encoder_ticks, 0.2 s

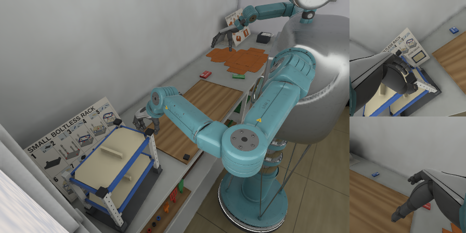R joints 57 91 -54 133 69 -50 67, 412 -301 354, 8 39 -92, 99 -15 2, 96, tips 15 -12 123, 21 106 124, 4 106 125. L joints 34 79 -32 112 63 -60 33, 462 418 288, -1 -2 -100, -100 -2 1, 43, tips 15 -18 124, 21 -76 125, 4 -76 125. Torso joints 406. Base. Camera 77 848 835, 39 -65 -65, -88 -47 -6
2694,3082,1436,3564,2829,1478,2811,96,15,-12,123,21,106,124,4,106,125,2431,2952,1686,3317,2768,1364,2421,43,15,-18,124,21,-76,125,4,-76,125,406,0,0,2048

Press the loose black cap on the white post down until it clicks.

2694,3082,1436,3564,2829,1478,2811,96,15,-12,123,21,106,124,4,106,125,2431,2953,1686,3318,2768,1365,2421,40,15,-20,124,22,-76,125,4,-75,125,406,0,0,2048
